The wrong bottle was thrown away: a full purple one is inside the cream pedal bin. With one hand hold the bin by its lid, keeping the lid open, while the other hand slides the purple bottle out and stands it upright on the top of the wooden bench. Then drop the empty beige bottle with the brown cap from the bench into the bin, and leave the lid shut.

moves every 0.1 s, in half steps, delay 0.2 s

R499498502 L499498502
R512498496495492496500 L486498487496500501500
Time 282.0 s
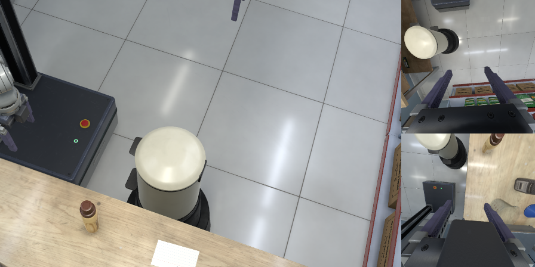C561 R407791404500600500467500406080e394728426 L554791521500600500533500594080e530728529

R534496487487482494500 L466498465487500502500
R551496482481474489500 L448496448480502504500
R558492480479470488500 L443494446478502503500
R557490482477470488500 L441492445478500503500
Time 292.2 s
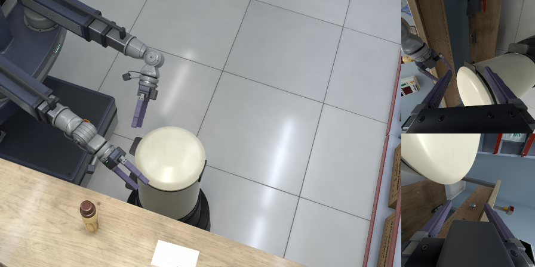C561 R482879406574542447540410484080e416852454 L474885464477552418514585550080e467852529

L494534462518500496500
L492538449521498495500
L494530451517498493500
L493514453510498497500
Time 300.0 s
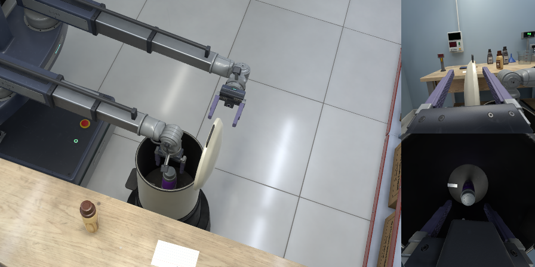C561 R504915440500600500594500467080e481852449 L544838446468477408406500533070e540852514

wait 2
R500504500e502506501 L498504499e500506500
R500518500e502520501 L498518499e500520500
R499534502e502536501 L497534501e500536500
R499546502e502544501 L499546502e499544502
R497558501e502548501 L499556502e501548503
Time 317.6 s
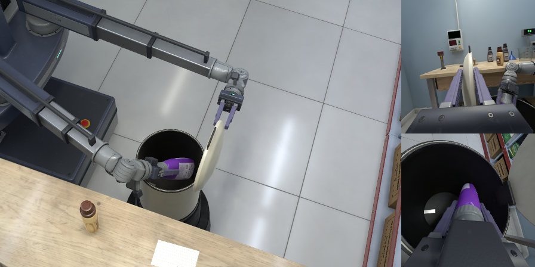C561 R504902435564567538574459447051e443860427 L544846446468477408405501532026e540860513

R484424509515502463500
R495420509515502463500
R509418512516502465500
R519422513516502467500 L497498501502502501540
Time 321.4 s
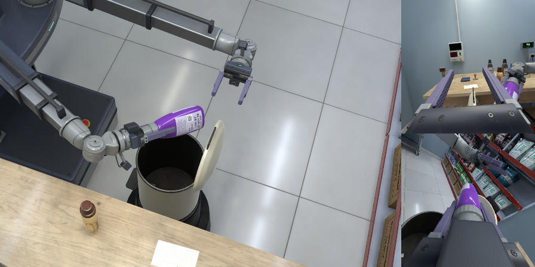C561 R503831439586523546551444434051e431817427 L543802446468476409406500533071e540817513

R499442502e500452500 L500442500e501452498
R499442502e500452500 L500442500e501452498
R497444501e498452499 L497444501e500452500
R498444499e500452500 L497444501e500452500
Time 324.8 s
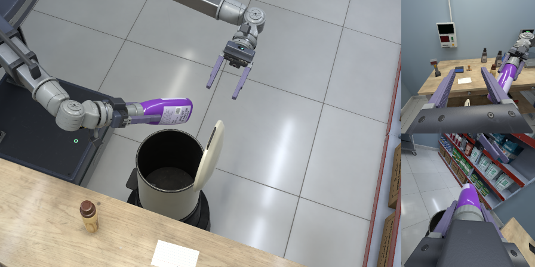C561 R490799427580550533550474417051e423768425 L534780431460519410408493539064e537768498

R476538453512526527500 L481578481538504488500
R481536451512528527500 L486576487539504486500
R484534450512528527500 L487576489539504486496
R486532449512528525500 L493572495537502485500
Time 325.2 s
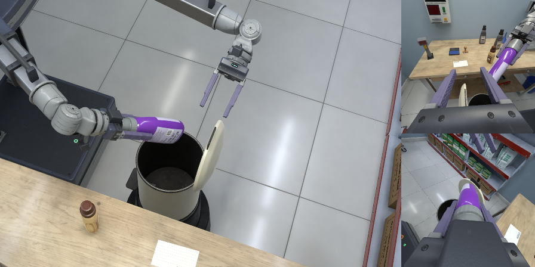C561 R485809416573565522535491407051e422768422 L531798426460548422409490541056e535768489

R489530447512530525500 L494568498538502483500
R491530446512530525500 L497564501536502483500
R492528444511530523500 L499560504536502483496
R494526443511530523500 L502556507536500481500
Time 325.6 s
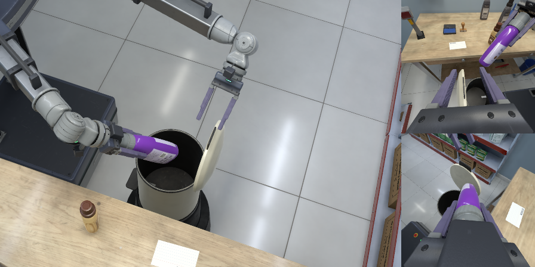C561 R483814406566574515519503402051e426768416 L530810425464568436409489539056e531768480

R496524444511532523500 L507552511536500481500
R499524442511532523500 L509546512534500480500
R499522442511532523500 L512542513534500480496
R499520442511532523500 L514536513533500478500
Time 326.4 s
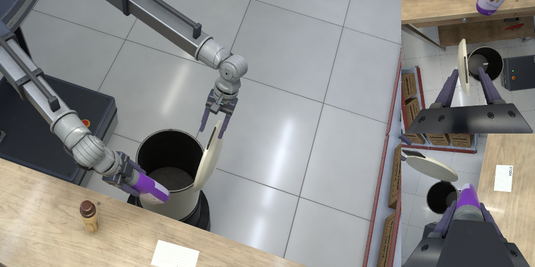C561 R483825382543590503472516405051e440768400 L534828429488596476406497535048e523768461

R496516450508532526500 L504502506508500494492
R495514454508530526500
R494510456506528525500 L499498502500500500492
R492508457506530525500
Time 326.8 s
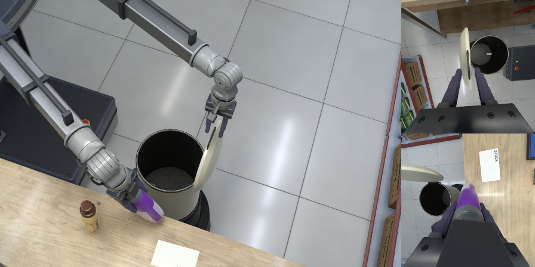C561 R483828372526596501450515415051e449768390 L536830430494599485406500534032e521768457

R489506460503530527500 L499496502500500500492
R487504464503528529500
R488500468501524528500 L499496504500500500493
R490498480500516519500
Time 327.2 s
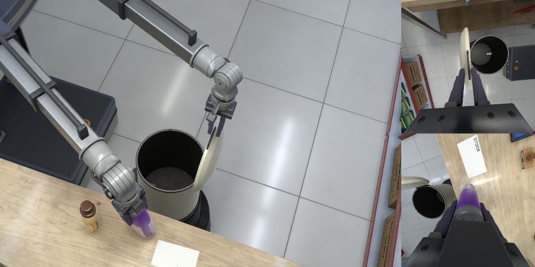C561 R481831362506600500430504429051e459768382 L536830430494599485406500534011e521768457

hold
L499496502
hold
hold
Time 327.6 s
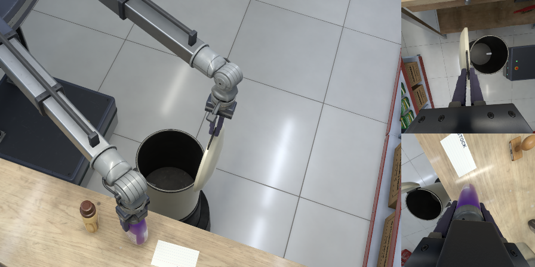C561 R480831360500600500426500432051e463768379 L536830430494599485406500534007e521768457

L499496502498500499503
L499496502498500499503
R499496504 L499496504500500500503
L499496504500500500503
R499496504 L497496501500500500503
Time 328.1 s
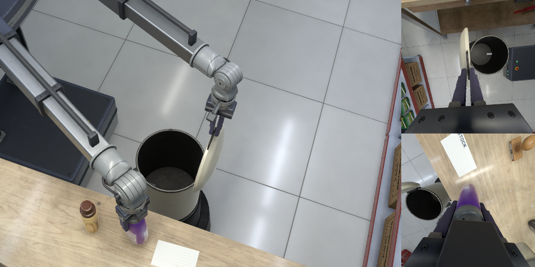C561 R480831360500600500426500432051e463768379 L536830430494599484406500534007e521768457

L497496501500500500497
hold
hold
hold
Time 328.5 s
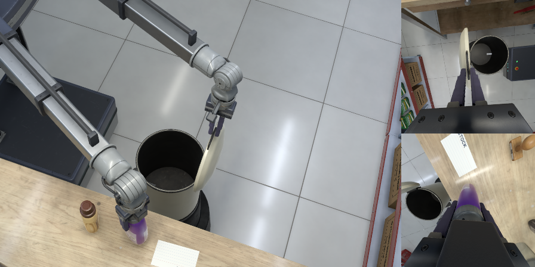C561 R480831360500600500426500432051e463768379 L536830430494599485406500534010e521768457

hold
R499500504 L499500504
R499508504e499512497 L499508504e500512500
R499516502e499518497 L501516503e500518500
R499514502e499516496 L501514503e500516500
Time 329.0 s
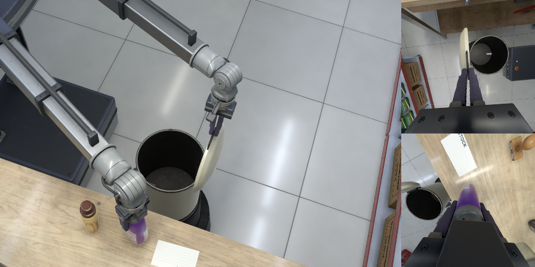C561 R480831361500600500426500432051e463769380 L536830430494599484406500535005e521769457

hold
R499498502
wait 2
R499498502500500500529
hold
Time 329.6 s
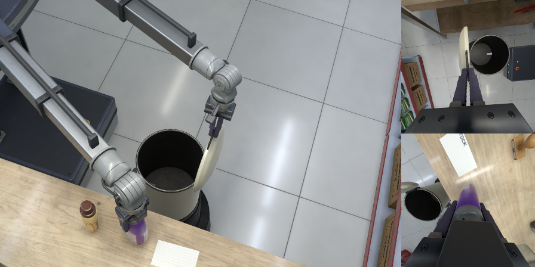C561 R480833360500600500426500432051e463771379 L536832430494599484406500535005e521771457

hold
hold
hold
hold
hold
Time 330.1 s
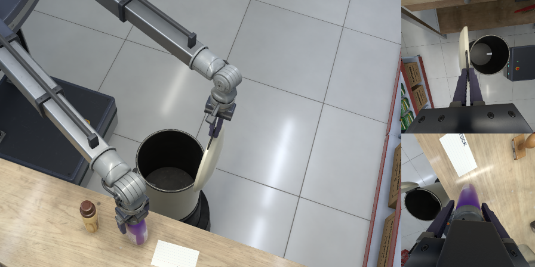C561 R480834360500600500426500432076e463771379 L536833430494599484406500535005e521771457

hold
R497496509499502497500
R481496538492504493500
R463494570484504486500
R452492589479506482500
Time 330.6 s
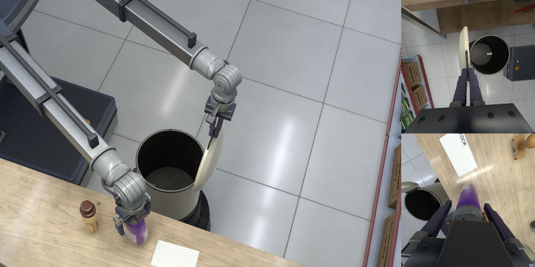C561 R478834363502600498426500433080e460771383 L536833430494599485406500535005e521771457

R454488590479506480500 L499496502500500500540
R458484589479506480500 L499496502500500500540
R462482584479506480500 L497496501497500501540
R467480571481504481500 L489490496486500510540
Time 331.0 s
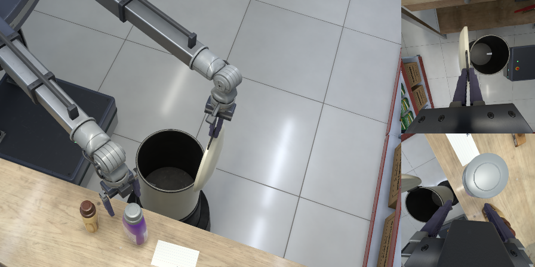C561 R470832378513598486423501436080e442771408 L536833430494599485406500535005e521771457

R463480551481504483500 L482482492474500519540
R442478516482504485500 L481474489469500523540
R417478490481506489500 L479468486466502524536
R402476478481506489500 L483460488467502522500
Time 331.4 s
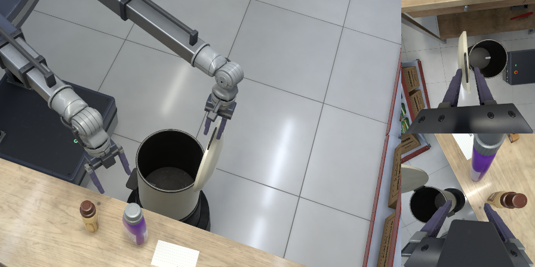C561 R463829390525593472421502438080e427771426 L534831429486596474406496535038e524771463

R407472476479506488500 L484456490465500522500
R426472457479504488500 L489450494465500522500
R450476442482502492500 L491446495464500519500
R475484455 L496442494464500517500
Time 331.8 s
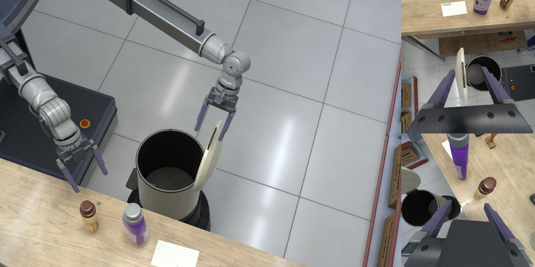C561 R444824385531586459419501441080e407771430 L531823426473584453408491537070e528771473

R491492482 L497438497464498517500
L500432500464498517500
L502428505462498517500
L506426508462498517500
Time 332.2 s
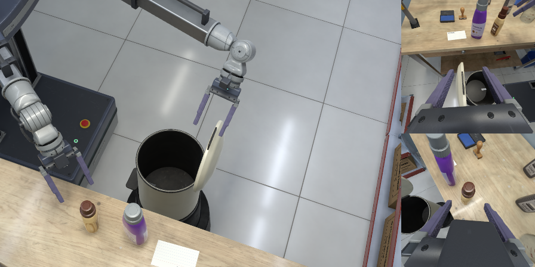C561 R440822378533582454419500441080e404770427 L530810425463563432409489539070e532770482

L509422512461496514500
L512420515461496514500
L514418520462496512500
L519416526462496512500
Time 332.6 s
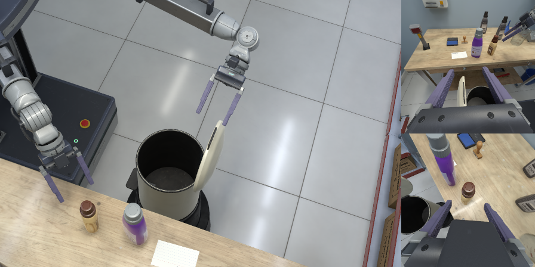C561 R440822378533582454419500441080e404770427 L531798427460543419409491540070e535770491

L520414528462494512500
L522414533462494512500
L525410538460494511500
L527412545461494510500
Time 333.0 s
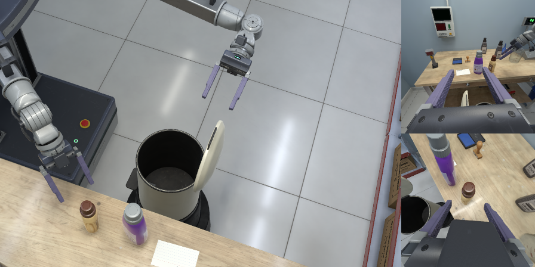C561 R440822378533582454419500441080e404770427 L535782432461518410408494539070e538770501

L528412548461492510500
L530412555461492508500
L528420552464492506500
L517448536477494505500
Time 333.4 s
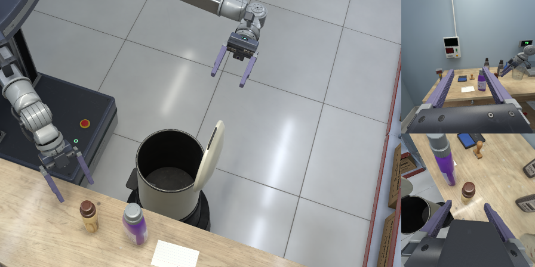C561 R440822378533582454419500441080e404770427 L541765440465491407406498535070e540770510

L505478515490498503500
hold
hold
hold
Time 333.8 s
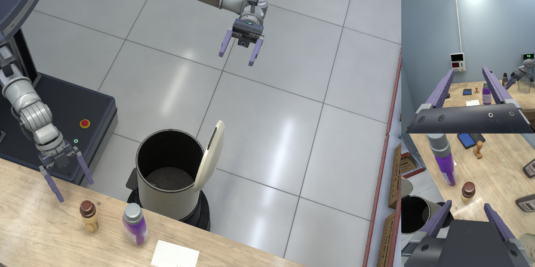C561 R440822378533582454419500441080e404770427 L544757446468478408405500533070e540770514

R499502502 L499502502
R499514502e498518499 L499514502e498518499
R500530500e498534499 L500530500e498534499
R500546500e501544496 L500546500e500544500
R500558500e502548494 L499558502e499548502
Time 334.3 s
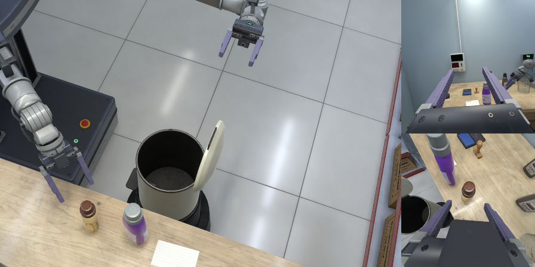C561 R440825378533582454419500441080e405773427 L544760446468477408406500533070e541773514

R499556502e501548496 L499556502e499548502
R499554502497500497500e501548498 L499554502e499548502
R499552502e500548500 L497552501e498548499
R497552501e500548500 L497550501e497548501
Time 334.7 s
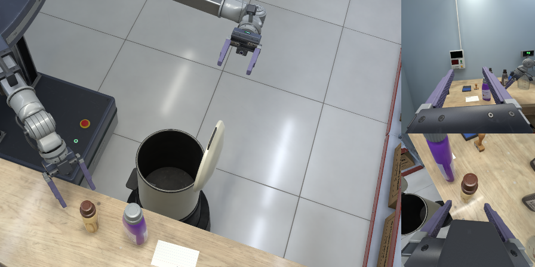C561 R440835378532583455419500441080e405784426 L544769446468479408406500533070e541784514

R497554501e501548498 L499550502e498548499
R499550502e500548500 L499546502e500548500
R500538500e498546506 L499534502e498546499
R500520500e498526506 L499518502
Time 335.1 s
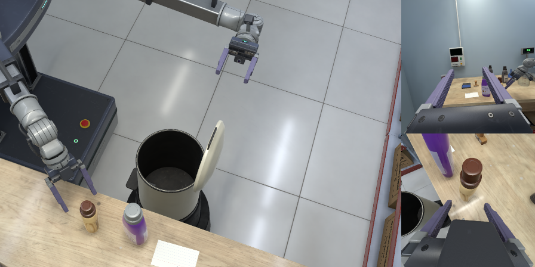C561 R440844378533583455419500441080e405793427 L544779446468479408406500533070e541793514

hold
hold
hold
hold
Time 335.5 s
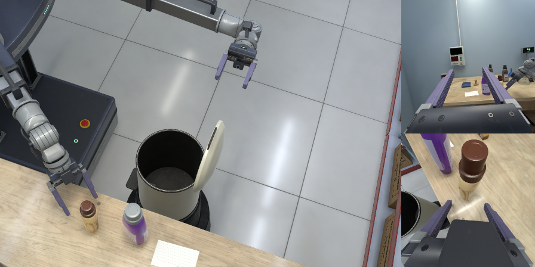C561 R440848378534582454419500441080e404797427 L544783446468477408406500533070e541797514

R515498480
R532498458
R538498446
R534498451
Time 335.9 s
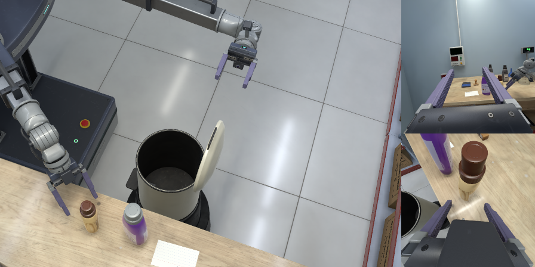C561 R442848375534582454419500441080e407797423 L544783446468477408406500533070e541797514

R526496462
R521496471
R512496485
hold
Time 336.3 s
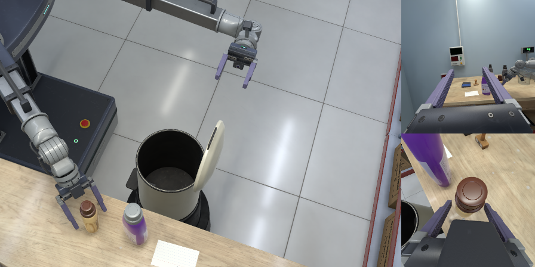C561 R449848366534582454419500441080e413797415 L544783446468477408406500533070e541797514

hold
R499498502500500500497
hold
hold
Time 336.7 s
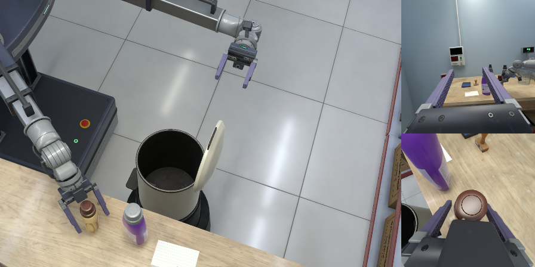C561 R450848365534582454419500441080e414797414 L544783446468477408406500533070e541797514

R497496501500500500497
hold
R499496502500500500497
hold
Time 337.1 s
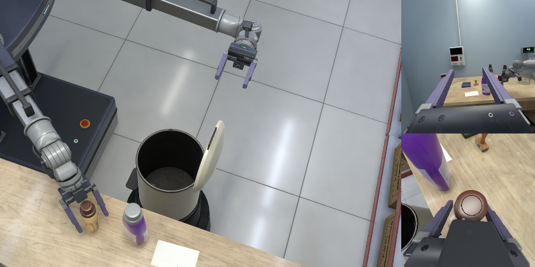C561 R450848364534582454419500441074e414797414 L544783446468477408406500533070e541797514

R499498502500500500497
hold
R500498500500500500497
hold
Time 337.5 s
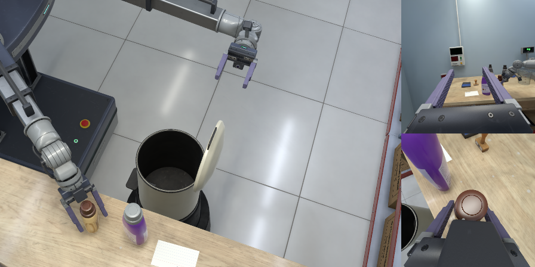C561 R450848365534582454419500441068e414797414 L544783446468477408406500533070e541797514

R499496502500500500497
hold
R499496502500500500497
hold
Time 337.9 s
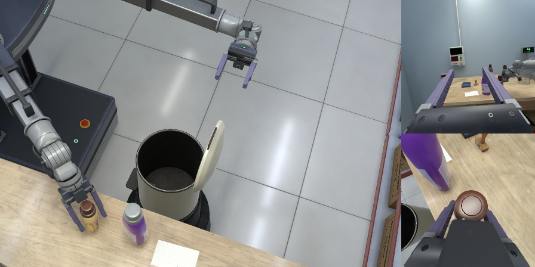C561 R450848365534582454419500441059e414797414 L544783446468477408406500533070e541797514

R499498502500500500497
hold
R499498502500500500497
hold
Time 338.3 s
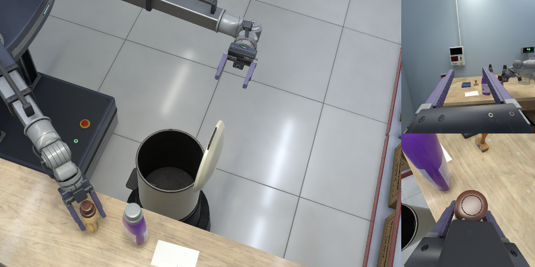C561 R450848365534582454419500441056e414797414 L544783446468477408406500533070e541797514

R500496500500500500497
hold
R497496501500500500497
hold
